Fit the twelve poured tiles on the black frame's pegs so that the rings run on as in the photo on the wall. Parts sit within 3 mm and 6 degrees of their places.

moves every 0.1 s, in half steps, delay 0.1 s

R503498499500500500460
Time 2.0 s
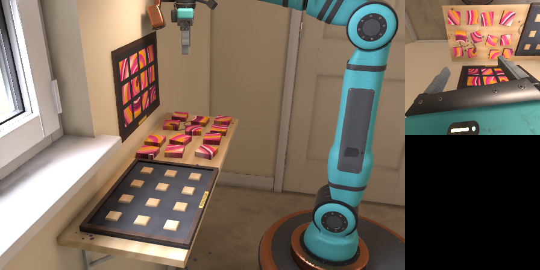C525 R487563542500600500498500400110

R502506501500502504460
R505518502500502509460
R508536508501506518481
R510554511501508527500
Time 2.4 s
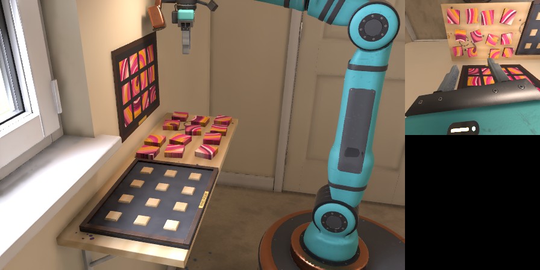C525 R487564542498600500497500400066

R513570516503510534500
R514584519504512541500
R517592521505514544500
R516598522506516546500
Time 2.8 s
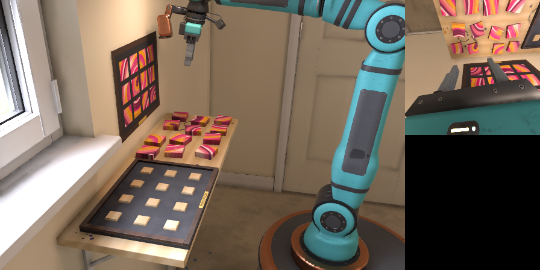C525 R489576545480598502492500400066

R518598523506516546500
R518598523508516547500
R520598524510516548500
R520598524510516548500
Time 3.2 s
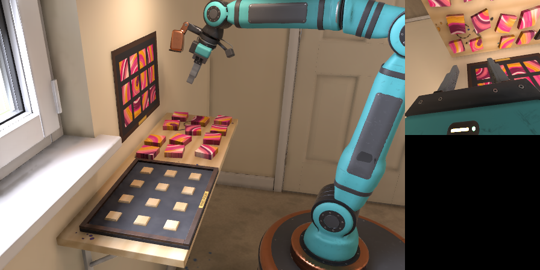C525 R491591549458590507483500401066

R522598525510516546500
R522598525512516547500
R523598523513516545500
R525596524514516543500
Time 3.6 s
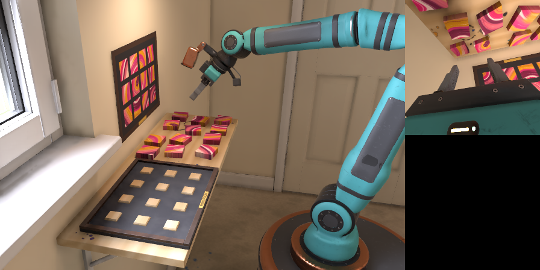C525 R493607552438577515476499403066

R524586521513514536500
R521572518510512528500
R516552513507510518500
hold
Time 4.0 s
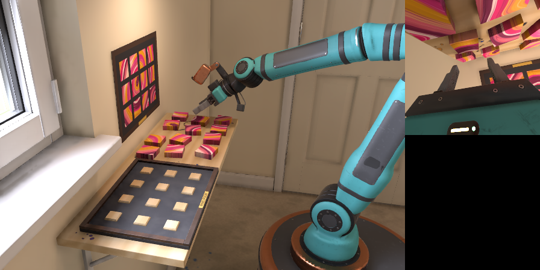C525 R496620555426562524469500405066

hold
hold
R503500499500500500500
hold
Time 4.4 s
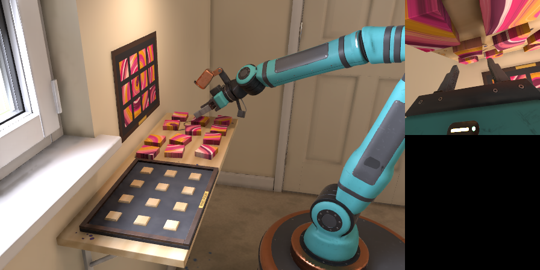C525 R497622556424560526467500406066

hold
hold
hold
R503496499
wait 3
R504512502
R504526502
R504534502
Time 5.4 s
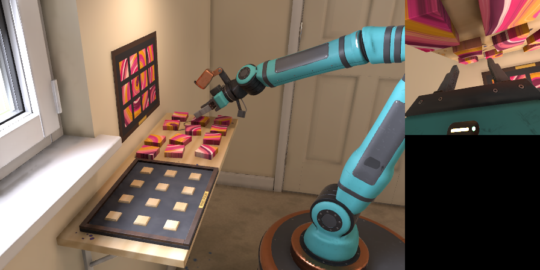C525 R497623556424560526467500405066

R503532499
R503526499
R503518499
hold
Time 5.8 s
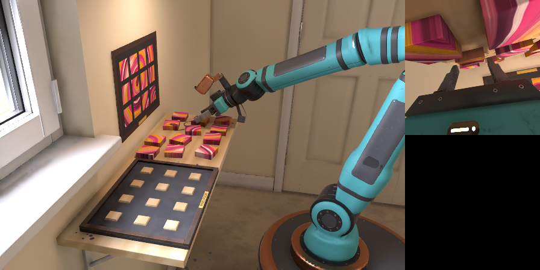C525 R497628556424560526467500405066

hold
hold
R502498501500500500460
R502498501500500500460
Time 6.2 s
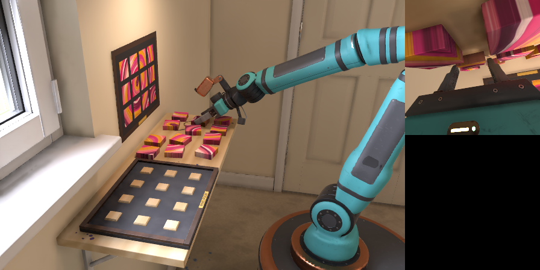C525 R497629556424560526467500405066

R501498498500500500460
R501498498500500500490
R501498498500500500490
R502498501500500500490
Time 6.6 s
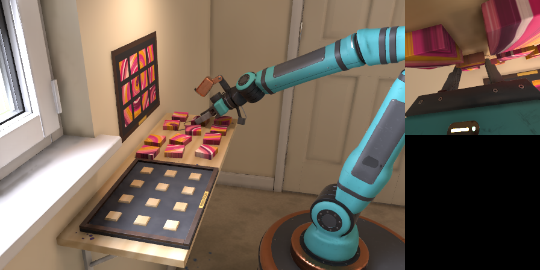C525 R497629556425560526467500405054

hold
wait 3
R503490499
R503480499
R503466499
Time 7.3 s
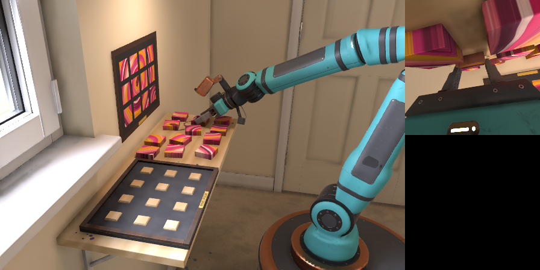C525 R497629556425560526467500405054

R502456496
R499454478
R497454453
R493460416501498503500
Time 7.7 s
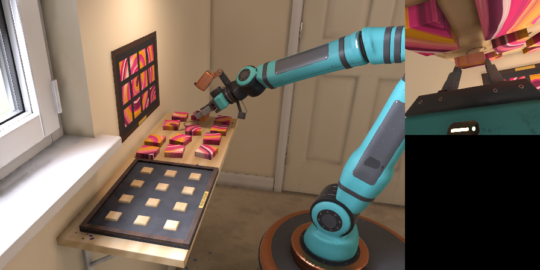C525 R497623554425561526467500405054

R492466389
R491472372
R489478364500496504500
R487482364
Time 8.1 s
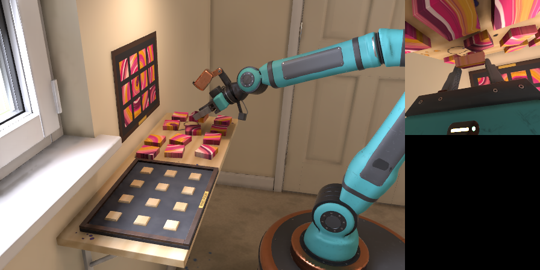C525 R496618538424560526468501405054

R487486364
R487488364499496502500
R488490362
R487492359499496502500
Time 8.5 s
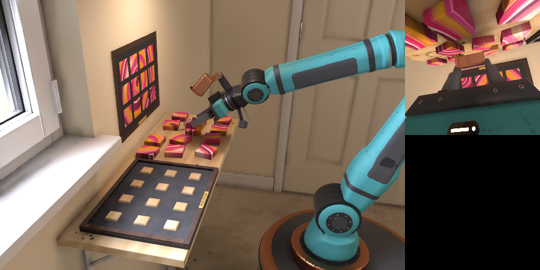C525 R494616517423559525469501405054

R485494358499496502500
R485494358
R486496357498496499500
R487498355498496499500
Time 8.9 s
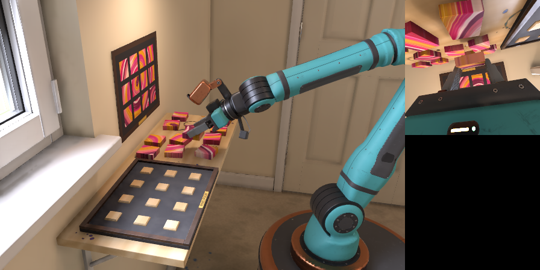C525 R492615496422558524470501404054

R486500352
R487500350500496500500
R487502350498496499500
R487502350
